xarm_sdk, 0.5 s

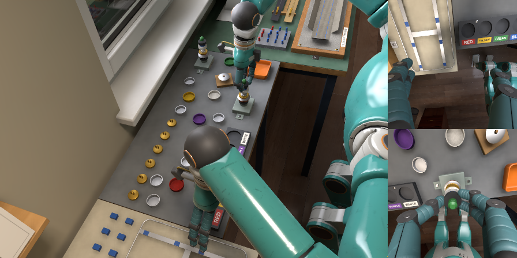R 472 9 112, 0 0 -100, 7 -100 0, 20, tips 0 -20 146, 12 17 147, -12 17 147. L 331 460 175, 0 0 -100, 0 -100 0, 126, tips 0 75 145, 12 -74 147, -12 -74 147. Base. Camera 154 717 834, 39 -51 -77, -86 -50 -11
right.set_servo_cartesian([471.5, 9.1, 111.9, -179.9, -0.3, 3.7])
right.set_gripper_position(138)
right.move_thumb(0.0, -20.5, 145.8)
right.move_index(11.5, 16.8, 146.6)
right.move_middle(-11.5, 17.2, 146.7)
left.set_servo_cartesian([331.0, 459.6, 175.1, -180.0, 0.0, 0.0])
left.set_gripper_position(850)
left.move_thumb(0.0, 75.1, 145.4)
left.move_index(11.5, -74.1, 146.5)
left.move_middle(-11.5, -74.1, 146.5)
base.move(0.0, 0.0, 0.0)

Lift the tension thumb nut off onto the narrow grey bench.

right.set_servo_cartesian([470.3, 8.9, 112.1, -180.0, 0.2, 37.4])
right.set_gripper_position(32)
right.move_thumb(0.0, -6.7, 141.7)
right.move_index(11.5, 9.9, 143.6)
right.move_middle(-11.5, 9.2, 143.7)
left.set_servo_cartesian([331.0, 459.6, 175.2, -180.0, 0.0, 0.0])
base.move(0.0, -0.1, 0.0)
